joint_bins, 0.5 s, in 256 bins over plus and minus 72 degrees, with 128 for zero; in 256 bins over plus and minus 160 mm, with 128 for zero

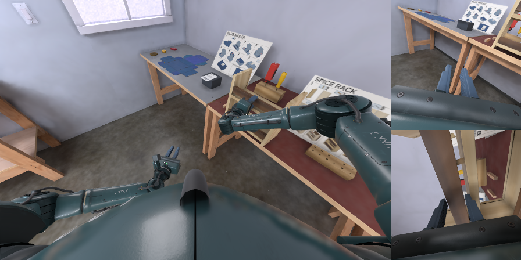R joints 80 24 -118 83 3 -105 35, 612 -272 986, 71 -70 0, 1 0 -100, 38. L joints 27 38 -84 99 -60 -55 -70, 464 102 810, 95 -24 -19, -25 -97 0, 20. Torso joints 436. Base. Head 0 49. Camera 107 0 1361, 66 0 -75, 0 -100 0

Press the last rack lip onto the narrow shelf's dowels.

134 128 129 138 132 121 125 88 128 128 128 127 128 128 128 46 129 128 128 128 128 128
